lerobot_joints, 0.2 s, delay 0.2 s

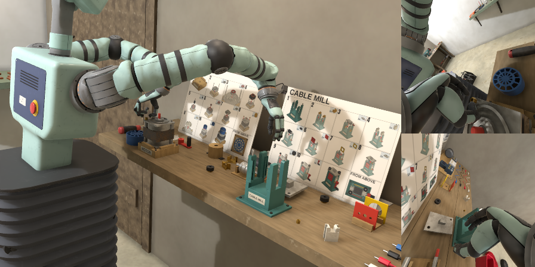R joints 110 62 -119 68 -124 120 -84, 544 -438 177, 0 0 -100, -46 -89 0, 42, tips 13 12 104, 17 66 105, 3 66 105. L joints 101 29 -87 88 -106 132 -4, 384 42 132, 0 0 -100, 82 -57 0, 9, tips 15 -24 91, 15 -55 92, 5 -36 62. Torso joints 252. Base. Camera -532 -1280 612, 64 70 -32, 75 -66 6
{"right_j1.pos": 110.1, "right_j2.pos": 62.0, "right_j3.pos": -118.6, "right_j4.pos": 68.3, "right_j5.pos": -123.8, "right_j6.pos": 120.0, "right_j7.pos": -84.3, "right_grip.pos": 52, "right_thumb_x.pos": 12.6, "right_thumb_y.pos": 12.0, "right_thumb_z.pos": 104.3, "right_index_x.pos": 17.4, "right_index_y.pos": 66.4, "right_index_z.pos": 105.3, "right_middle_x.pos": 3.2, "right_middle_y.pos": 65.9, "right_middle_z.pos": 105.3, "left_j1.pos": 100.9, "left_j2.pos": 28.6, "left_j3.pos": -86.7, "left_j4.pos": 87.8, "left_j5.pos": -105.6, "left_j6.pos": 132.2, "left_j7.pos": -4.4, "left_grip.pos": 11, "left_thumb_x.pos": 14.8, "left_thumb_y.pos": -23.8, "left_thumb_z.pos": 90.8, "left_index_x.pos": 14.7, "left_index_y.pos": -54.8, "left_index_z.pos": 91.9, "left_middle_x.pos": 4.8, "left_middle_y.pos": -36.0, "left_middle_z.pos": 61.7, "t1.pos": 251.6, "forward.pos": 0.0, "left.pos": 0.0, "turn_left.pos": 0.0}

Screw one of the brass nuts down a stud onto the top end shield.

{"right_j1.pos": 110.1, "right_j2.pos": 62.1, "right_j3.pos": -118.6, "right_j4.pos": 68.4, "right_j5.pos": -123.8, "right_j6.pos": 120.0, "right_j7.pos": -84.3, "right_grip.pos": 51, "right_thumb_x.pos": 12.5, "right_thumb_y.pos": 12.1, "right_thumb_z.pos": 104.2, "right_index_x.pos": 17.4, "right_index_y.pos": 66.2, "right_index_z.pos": 105.3, "right_middle_x.pos": 3.2, "right_middle_y.pos": 66.5, "right_middle_z.pos": 105.4, "left_j1.pos": 80.2, "left_j2.pos": 36.3, "left_j3.pos": -62.3, "left_j4.pos": 92.4, "left_j5.pos": -102.1, "left_j6.pos": 118.2, "left_j7.pos": 51.9, "left_grip.pos": 11, "left_thumb_x.pos": 14.9, "left_thumb_y.pos": -23.8, "left_thumb_z.pos": 90.8, "left_index_x.pos": 15.4, "left_index_y.pos": -54.9, "left_index_z.pos": 91.9, "left_middle_x.pos": 4.7, "left_middle_y.pos": -36.1, "left_middle_z.pos": 61.9, "t1.pos": 251.6, "forward.pos": -0.1, "left.pos": 0.0, "turn_left.pos": 0.0}
